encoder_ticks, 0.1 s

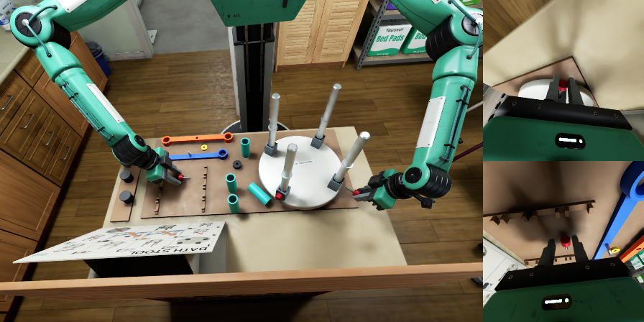R joints 62 63 -105 94 101 -39 -73, 481 -344 34, 0 42 -91, -100 -1 -1, 35. L joints 65 35 -94 59 106 -72 -113, 631 258 62, -28 -32 -91, 76 -65 0, 18. Torso joints 777. Base. Camera 916 -107 766, -54 0 -84, 8 100 -5
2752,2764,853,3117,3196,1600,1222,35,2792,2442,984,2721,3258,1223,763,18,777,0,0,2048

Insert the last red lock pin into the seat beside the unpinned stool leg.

2745,2767,852,3116,3197,1610,1238,35,2792,2442,984,2721,3258,1223,763,0,777,0,0,2048
